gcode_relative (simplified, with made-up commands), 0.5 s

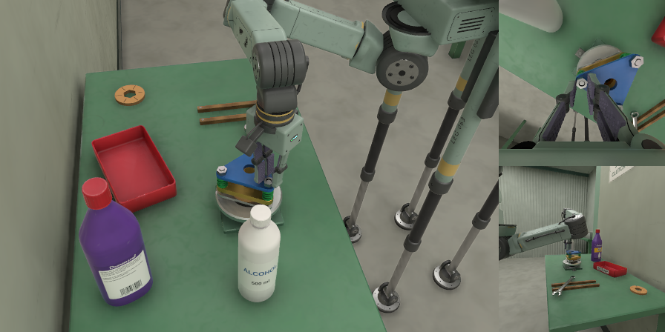R 610 206 146, 0 0 -100, 51 -86 0, 18. Base. Camera 847 764 816, -22 -64 -73, -95 31 2

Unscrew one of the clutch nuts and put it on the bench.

G91 G1 X0.7 Y-1.2 Z0.1 A0.0 B0.0 C17.7 S13.4
